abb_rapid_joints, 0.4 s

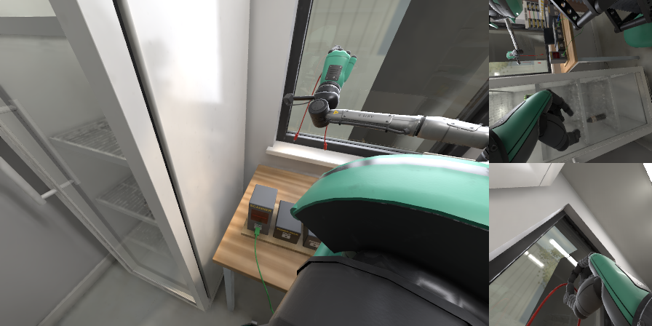R joints 73 119 -78 117 -35 -82 107, 302 -710 1368, 26 -96 3, -1 3 100, 0, tips 18 39 107, 19 52 109, 7 44 64, -10 43 56, -22 42 51. L joints 32 96 -53 111 -24 42 25, 418 306 998, 71 -26 -65, 35 94 0, 17, tips 14 -25 124, 15 -70 126, 7 -43 74, -10 -40 66, -22 -39 60. Torso joints 336. Base. Head -46 34. Camera 81 -63 1409, 55 -59 -59, -72 -70 3
T_ROB_R: MoveAbsJ [73.3,119.2,-77.9,116.9,-35.0,-82.2,107.1], vmax, fine, tool0;
T_ROB_R: g_MoveTo 0.0;
T_ROB_R: Set_thumb [17.6,38.7,106.8];
T_ROB_R: Set_index [19.0,51.8,108.6];
T_ROB_R: Set_middle [6.8,44.4,63.7];
T_ROB_R: Set_ring [-10.4,43.2,56.3];
T_ROB_R: Set_little [-21.7,41.6,51.3];
T_ROB_L: MoveAbsJ [31.6,96.4,-53.5,111.2,-24.3,42.3,24.6], vmax, fine, tool0;
T_ROB_L: g_MoveTo 16.8;
T_ROB_L: Set_thumb [14.5,-24.8,124.0];
T_ROB_L: Set_index [15.4,-69.7,125.7];
T_ROB_L: Set_middle [6.7,-43.3,74.3];
T_ROB_L: Set_ring [-10.1,-40.3,65.8];
T_ROB_L: Set_little [-21.5,-38.8,59.6];
Set_torso [336.0];
Set_base [0.0,0.0,0.0];
Set_head [-45.7,34.5];

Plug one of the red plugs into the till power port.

T_ROB_R: Set_thumb [17.6,43.7,104.0];
T_ROB_R: Set_index [20.0,46.4,104.7];
T_ROB_R: Set_middle [6.8,44.4,63.8];
T_ROB_R: Set_ring [-10.6,43.3,56.0];
T_ROB_R: Set_little [-21.2,41.5,51.6];
T_ROB_L: g_MoveTo 17.0;
T_ROB_L: Set_thumb [14.1,-25.1,123.9];
T_ROB_L: Set_index [15.4,-69.9,125.6];
T_ROB_L: Set_middle [6.6,-43.4,74.5];
T_ROB_L: Set_ring [-10.2,-40.4,65.9];
T_ROB_L: Set_little [-21.1,-39.3,59.3];
Set_base [0.2,-0.1,0.0];
